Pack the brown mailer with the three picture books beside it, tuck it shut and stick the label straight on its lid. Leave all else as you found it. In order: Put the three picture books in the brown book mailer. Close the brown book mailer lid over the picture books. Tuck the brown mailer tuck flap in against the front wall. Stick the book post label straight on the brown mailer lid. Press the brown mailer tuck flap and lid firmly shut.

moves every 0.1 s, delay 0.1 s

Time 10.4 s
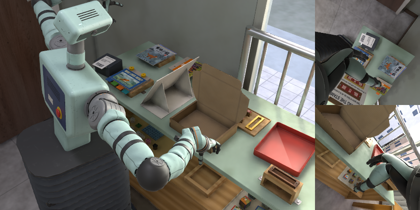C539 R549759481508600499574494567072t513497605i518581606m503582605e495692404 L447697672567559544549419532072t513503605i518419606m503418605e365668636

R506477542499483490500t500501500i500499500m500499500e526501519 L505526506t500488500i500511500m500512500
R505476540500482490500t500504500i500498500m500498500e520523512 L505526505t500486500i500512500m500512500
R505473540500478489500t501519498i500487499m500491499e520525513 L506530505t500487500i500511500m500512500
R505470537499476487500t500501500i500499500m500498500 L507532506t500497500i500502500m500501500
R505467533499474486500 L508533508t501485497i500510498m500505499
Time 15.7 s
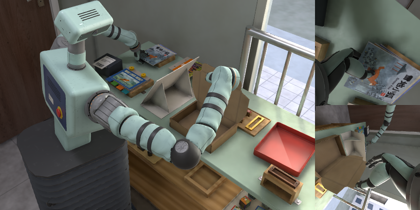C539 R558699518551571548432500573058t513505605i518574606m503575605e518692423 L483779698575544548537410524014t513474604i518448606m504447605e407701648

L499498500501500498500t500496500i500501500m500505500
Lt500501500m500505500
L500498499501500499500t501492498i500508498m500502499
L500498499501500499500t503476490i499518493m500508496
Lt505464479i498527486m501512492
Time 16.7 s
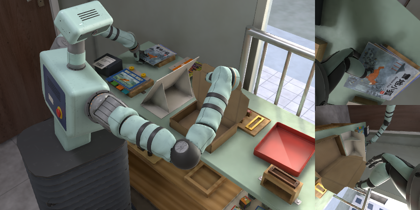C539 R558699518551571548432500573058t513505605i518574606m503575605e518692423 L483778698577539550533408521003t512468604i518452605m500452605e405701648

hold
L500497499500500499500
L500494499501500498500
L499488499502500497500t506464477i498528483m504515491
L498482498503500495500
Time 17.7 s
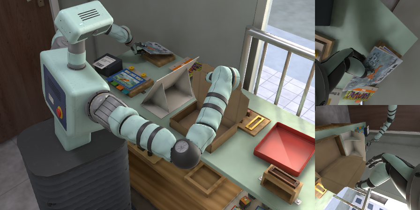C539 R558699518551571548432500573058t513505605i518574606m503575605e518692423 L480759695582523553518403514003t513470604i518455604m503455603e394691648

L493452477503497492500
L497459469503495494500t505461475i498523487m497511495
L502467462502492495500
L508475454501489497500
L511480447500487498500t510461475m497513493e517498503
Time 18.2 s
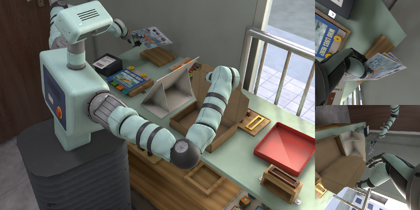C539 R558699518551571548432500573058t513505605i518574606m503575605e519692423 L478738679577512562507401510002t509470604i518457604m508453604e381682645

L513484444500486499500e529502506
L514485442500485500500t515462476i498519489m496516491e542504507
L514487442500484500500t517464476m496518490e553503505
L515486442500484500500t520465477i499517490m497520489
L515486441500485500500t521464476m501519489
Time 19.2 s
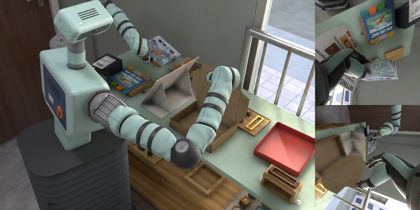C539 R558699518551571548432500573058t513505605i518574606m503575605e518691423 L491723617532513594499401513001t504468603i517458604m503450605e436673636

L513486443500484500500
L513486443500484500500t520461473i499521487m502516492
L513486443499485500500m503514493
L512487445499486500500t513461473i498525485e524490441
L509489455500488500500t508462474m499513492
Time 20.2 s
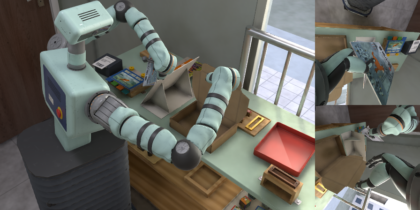C539 R558699518551571548432500573058t513505605i518574606m503575605e519692423 L501714573491513599495401513000t534453595i516457604m504465599e464654584

Lt484489496i500518491m500498502
Lt483493498i500515493m500497502
Lt482497501i500512495m499496503
hold
Lm500498501
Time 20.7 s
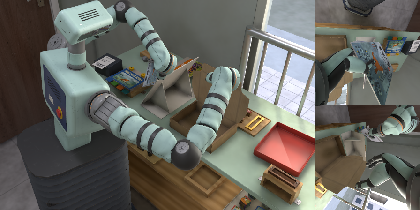C539 R558699518551571548432500573058t513505605i518574606m503575605e519692423 L501714573491513599495401513000t532455598i514456605m504462602e464654584

Lt485494499i503515494
L498499500t485493498m500501500
Lt485492497i503516493m500501499
Lt485491496i503517492m500502499
Lt486490496i502518492
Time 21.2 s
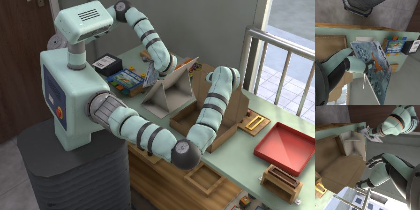C539 R558699518551571548432500573058t513505605i518574606m503575605e519692423 L501714573491513599495401513000t531455598i514455605m504461602e464654584

L496494505501503502500i502519491
L493487512502506505500t485488495m500501499
L490480519504510509500t484487494i499520490m500501499
L488475524505513512500t484486493i499521490m500502499
L487472527506514513500
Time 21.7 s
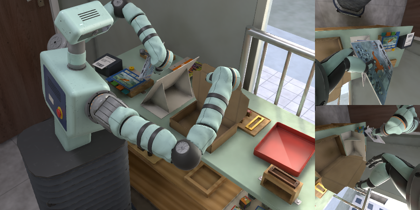C539 R558699518551571549432499573058t513505605i518574606m503575605e519692423 L499708580502509600506401509000t534455598i517455605m504463601e461651589

L487472527506514514500t485485492i499522489e480481516
L488475524505513513500t485484492i499523488e480480510
L490480519504510510500t485483491m500501500e484486509
L494486512503506506500
L497493505502502503500t485481489i499524487m500501499
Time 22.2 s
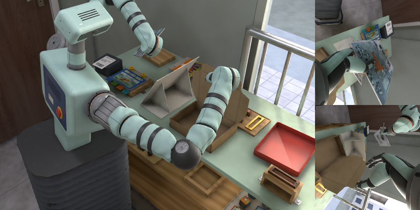C539 R558699518551571549432500573058t513505605i518574606m503575605e518692423 L494696592524504597527404497000t534455598i516456605m504465600e451642598

L498497502t486480489i499525486m500502499
L498498500501500500500
L498498500t485482490i499524487m500500501
Lt484486494i499521490m500498501
Lt483490497i500518492m500497502
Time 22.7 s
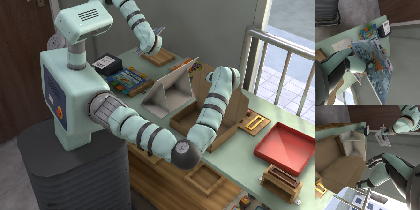C539 R558699518551571548432500573058t513505605i518574606m503575605e519692423 L494695593525503597529404496000t534454598i516456606m504466600e450641599

Lt482495500i500515494m500496502
Lt483493498i500516493
L498499501t482497500i501513495m500497501
Lt483496500
Lt483494499i501514494m500499500
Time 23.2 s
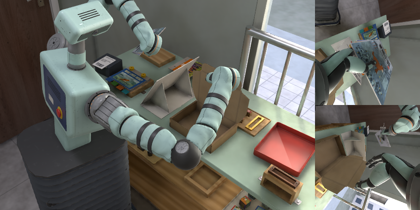C539 R558699518551571548432500573058t513505605i518574606m503575605e519692423 L494695593525503597529404496000t533458599i517455606m504461602e450641599

Lt483491498i499515494m500501500
Lt483488496
Lt482485495i497515494
Lt483485494i497516493
hold
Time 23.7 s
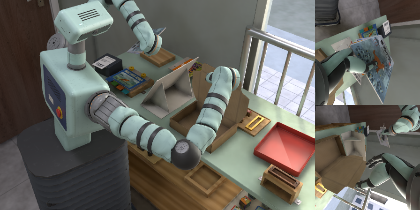C539 R558699518551571548432500573058t513505605i518574606m503575605e519692423 L494695593525503597529404496000t535461601i521455606m504462602e450641599

Lt482482493i495517492m500501499
B500495501
Lt486483492i499519491m500502499 B501486503
B502476506
Lt486482491i499521490 B503467508
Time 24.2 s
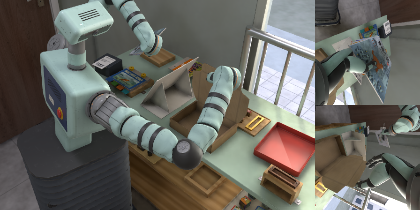C539 R560698517551571548431500573058t513505605i518574606m503575605e521692421 L495695592525504597528404496000t532459600i517455606m504463601e451641597

B504457510
Lt486481490i499522489m500501499 B504449511
Lt487480490i499523489 B505444513
Lt487479489i499523488m500501499 B506439514
B506436514
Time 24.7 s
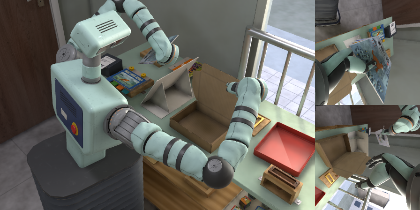C539 R575699503549571551428500570058t513505605i518574606m503575605e540692406 L507695575521503598529404497000t532458600i517455606m504465601e463641579

Lt487478487i499525487m500501499 B506435515
B506435515
Lt487477486i499525486m500501499 B505437514
Lt487477486i499527485 B505442513
Lt487476486m500501500 B505448512
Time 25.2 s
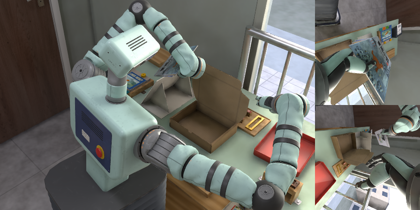C539 R598699484546571553425499566058t513505605i518574606m503575605e568692386 L527695552515503599529404499000t532457599i516455606m504466599e482641554

B504454511
B503462509
Lt487475485i499528485m500501500 B502472506
B501482504
hold
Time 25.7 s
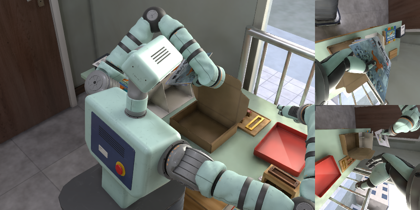C539 R615699471544571555422499563058t513505605i518574606m503575605e587692374 L540695537512503599529404500000t532457600i516455606m504467600e494641538

Lt487474483i498530483m500501499
hold
Lt488472482i498531482m500502499
hold
Lt488471480i498531481
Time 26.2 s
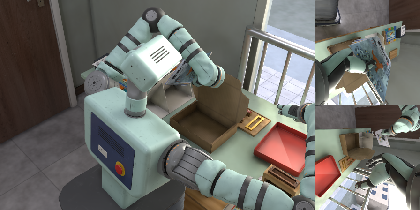C539 R614699472544571555422500563058t513505605i518574606m503575605e589692372 L540695538511503599529404500000t533457600i517455606m504468599e495641537

hold
hold
hold
hold
hold
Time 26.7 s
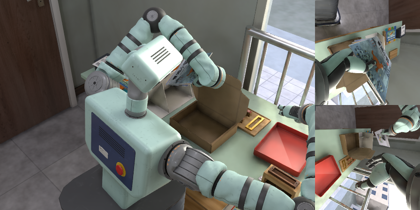C539 R614699472544571555422500563058t513505605i518574606m503575605e589692372 L540695537511503599529404500000t533457599i517456606m504469598e496641537

L505505499498501503500
L512512500495502505500
L516519501493502506500
L518523502492503508500
L517525502492503508500
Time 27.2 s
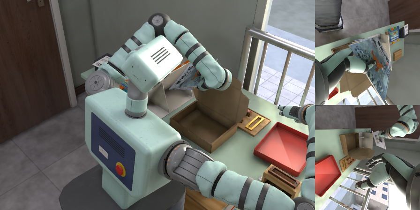C539 R615699471544571555422500563058t513505605i518574606m503575605e589692372 L546702537513513598537407507000t533457599i517456606m504469598e500647538

L514526501492503507500
L510527500493503505500
L506528500495502504500
L504529500496502505500e510530507
L503529500495502505500
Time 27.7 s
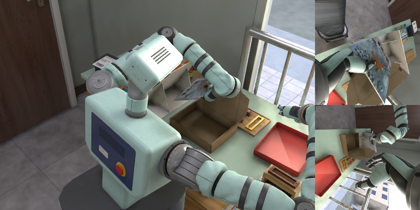C539 R615699472544571555422500563058t513505605i518574606m503575605e588692372 L554719538515527595548414517000t533457599i517456606m504469598e507662542

L503529501495502504500
L503528501496502504500
L503529500496502504500
L503527499496502504500
L501516500497501502500
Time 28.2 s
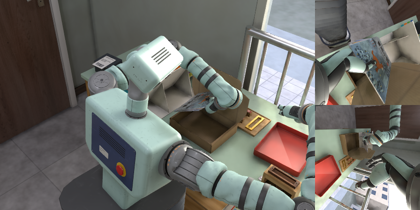C539 R615699472544571555422500563058t513505605i518574606m503575605e589692372 L556737538515537592555420523000t533457599i517456606m504469598e511677544

L499504500
hold
hold
hold
hold
L501507507500500501500
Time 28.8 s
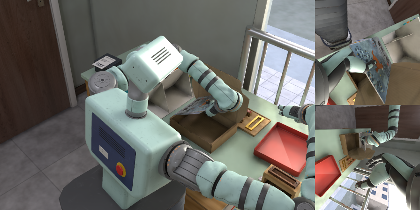C539 R615699472544571555422500563058t513505605i518574606m503575605e589692372 L557739538515539591556421524000t533457599i517456606m504469598e512681544

L504517513
L504520513
L502520510e499525502
L499521506500500500500
L497521504
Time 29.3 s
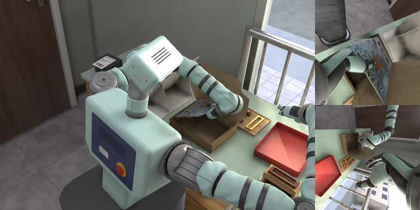C539 R615699472544571555422500563058t513505605i518574606m503575605e589692372 L559749543514539591557422525000t533457599i517456606m504469598e511691546

L497521503
L497519502501500500500
L497515501
L497510501
L498504500500500500500
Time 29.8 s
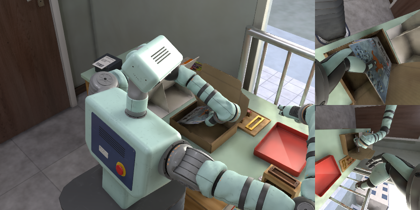C539 R615699472544571555422500563058t513505605i518574606m503575605e588692372 L558760545514539591557422525000t533457599i517456606m504469598e511700546

hold
hold
hold
Lt504508502i500504498m499486505
Lt516526500i499490501
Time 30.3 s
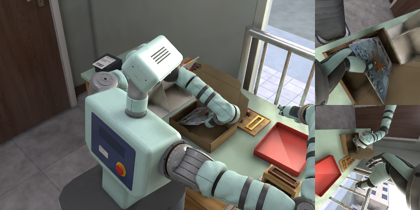C539 R615699472544571555422500563058t513505605i518574606m503575605e588692372 L558762545514539591557422525000t533457600i517456606m504469599e511702546

Lt517528499i498490501m499485505
L498499500t518527495i498490500m500491503
Lt509519496i499490500
Lt500506500i501495501m500497501
Lt495498502i503500501
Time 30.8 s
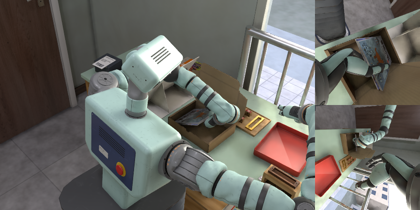C539 R615699472544571555422500563058t513505605i518574606m503575605e588692372 L558762545514539591557422525031t554491597i514443606m504451605e511702546

Li504510500
Lt497496501
Li501510499
Li499511498
Li497511497
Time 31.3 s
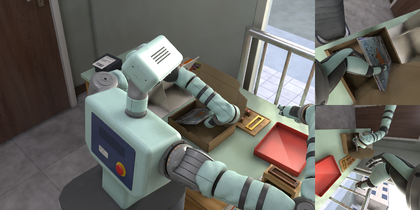C539 R615699472544571555422500563058t513505605i518574606m503575605e588692372 L558762545514539591557422525024t548486599i519450607m503450605e511702546

Li497507497
Li496497499
L499498501499495497500i497490501
L500498501498486492500i497489501
L501499501497479489500i501485502
